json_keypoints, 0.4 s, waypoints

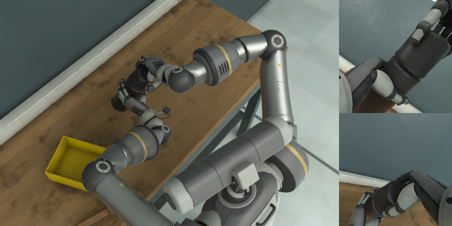R 664 -138 296, 42 16 -89, 84 -45 31, 65, tips 12 -1 105, 18 77 105, 3 78 105, -11 74 102, -23 73 92. L 709 -133 207, 72 -70 -2, -64 -65 -41, 67, tips 11 1 105, 18 -82 106, 3 -76 106, -11 -78 103, -24 -80 90. Camera 120 377 1288, 33 -40 -85, -75 -66 2
{"right": {"points": [613.9, -157.7, 402.9, 628.4, -119.0, 282.4, 700.0, -157.1, 309.0], "thumb": [12.2, -0.6, 104.7], "index": [18.2, 76.6, 105.3], "middle": [3.2, 78.0, 105.0], "ring": [-10.8, 73.8, 102.5], "little": [-23.2, 73.2, 91.6]}, "left": {"points": [623.5, -49.6, 208.6, 681.3, -161.7, 188.7, 737.4, -105.2, 224.4], "thumb": [11.3, 0.8, 104.7], "index": [17.6, -82.2, 105.8], "middle": [3.1, -75.9, 106.0], "ring": [-11.4, -77.9, 102.8], "little": [-23.7, -79.9, 89.8]}}

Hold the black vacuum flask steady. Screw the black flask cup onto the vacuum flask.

{"right": {"points": [616.3, -157.2, 402.2, 648.5, -108.4, 291.5, 682.5, -170.9, 296.8], "thumb": [14.0, 34.3, 102.2], "index": [16.9, 55.3, 103.9], "middle": [3.5, 65.4, 103.5], "ring": [-10.1, 67.2, 102.3]}, "left": {"points": [614.8, -61.0, 204.1, 690.7, -160.0, 193.8, 730.1, -106.8, 221.4], "thumb": [14.4, -34.7, 103.7], "index": [18.6, -70.8, 107.9], "middle": [3.2, -63.8, 104.2], "ring": [-11.2, -72.0, 102.9], "little": [-23.8, -77.4, 90.6]}}
